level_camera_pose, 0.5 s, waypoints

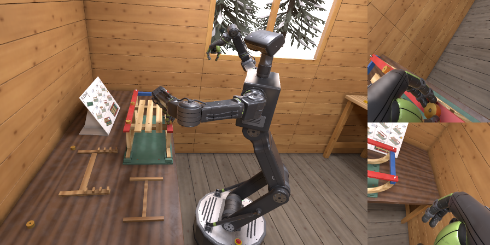R 233 353 1599, 0 100 0, -87 0 48, 34, tips 15 22 125, 24 71 126, 6 72 126, -10 40 66, -22 39 60. L -36 613 1117, -2 100 0, -40 -1 -92, 18, tips 15 -31 124, 24 -63 125, 6 -65 125, -10 -43 56, -22 -42 51. Base. Camera 831, 4 48 87, 100 -7 0
R558588650500600500413500548034t500500500i500500500m500500500r500500500l500500500 L491653529498600500460499408018t500500500i500500500m500500500r500500500l500500500 B500500500

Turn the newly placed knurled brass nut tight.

R558588650500600500413500548035l500500499 L491653529499600501414500449003t498491498i499504499m500507498r500500501
